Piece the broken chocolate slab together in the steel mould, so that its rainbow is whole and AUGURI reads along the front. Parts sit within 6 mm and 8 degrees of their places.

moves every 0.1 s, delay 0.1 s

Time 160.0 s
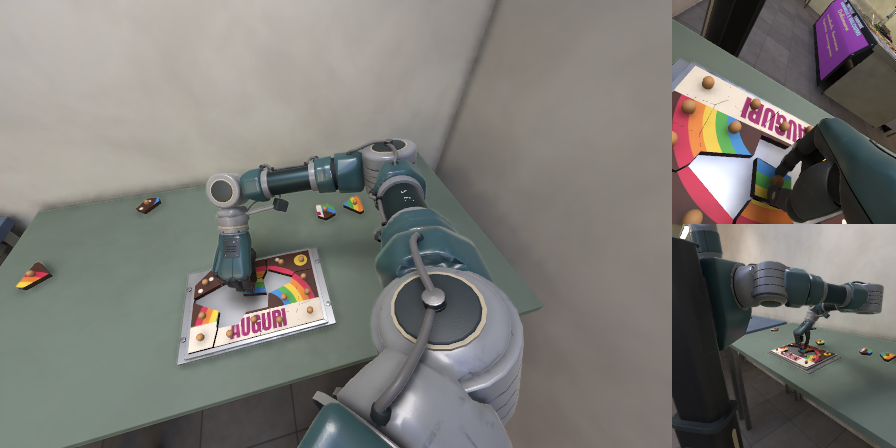C549 R451634322501600497504497400003t516533625i516557626m507545564r490542557l479541552e525572348 E445549

R500501501
hold
hold
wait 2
R500500499501502500500
R501500499501503500500
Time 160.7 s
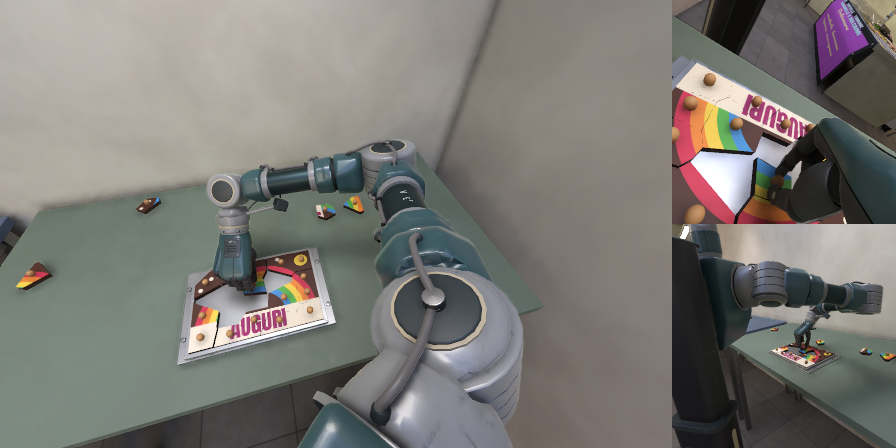C549 R451635322501600497504497400003t516533625i516557626m507545564r490542557l479541552e525572348 E445549

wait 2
R500500499
hold
Rt500506498i501494498
R500499499t500502499i500498499
Rt500499500i500501500
R500498499t500499500i500501500
R500497498t500498500i500502500
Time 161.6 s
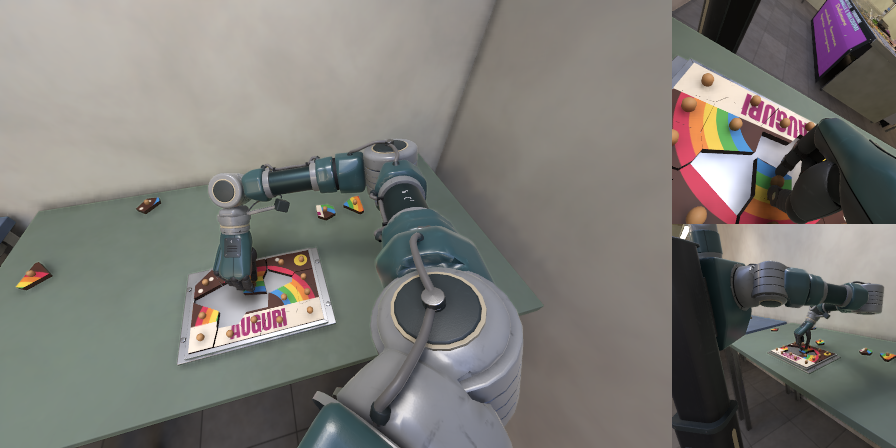C549 R451635322501600498501498400004t515532624i516558626m507545564r490542557l479541552e526572348 E445549

R500494498t500498500i500502500
R501490499t500495500i499507500m500500502r500499501l500499501
R504485503500502500500t500494500i499508500m500498504r500500503
R508482508500507500500t500497500m500498505r500499504l501497503
R518484519500516500500t500499500m500498504l501499505
